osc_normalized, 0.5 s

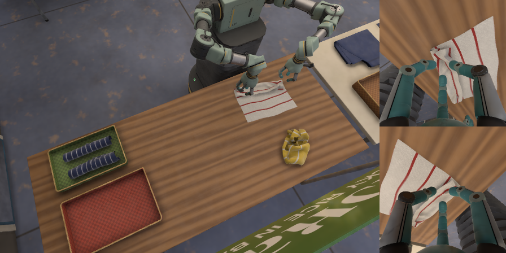R 483 -154 108, 0 0 -100, -100 0 0, 30, tips 0 -23 147, 20 12 147, -20 11 147. L 502 118 108, 0 0 -100, 100 0 0, 31, tips 0 23 146, 20 -12 146, -20 -12 147. Base. Camera 962 -722 1203, -34 16 -93, 41 91 1

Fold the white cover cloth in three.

[0.222, -0.020, -0.213, 0.001, 0.007, -0.108, 0.56, 0.000, 0.000, 0.000, 0.000, 0.000, 0.000, 0.000, 0.000, 0.000, 0.273, 0.011, -0.200, -0.001, 0.007, -0.106, 0.55, 0.000, 0.008, -0.002, 0.000, 0.000, 0.000, 0.000, 0.000, 0.000, 0.000, 0.000, 0.000]
